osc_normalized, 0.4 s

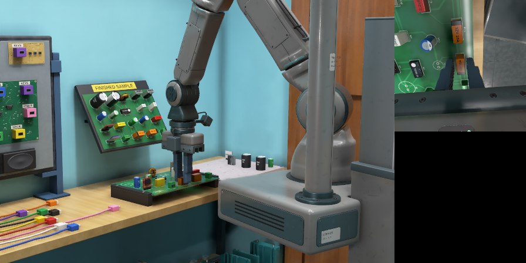R 414 155 37, 0 0 -100, -97 -25 0, 20. Base. Camera -937 1014 407, 82 -55 -15, -56 -83 0

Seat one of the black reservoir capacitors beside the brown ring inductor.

[0.001, 0.000, 0.042, 0.000, 0.000, 0.000, 0.51, 0.000, 0.000, 0.000]
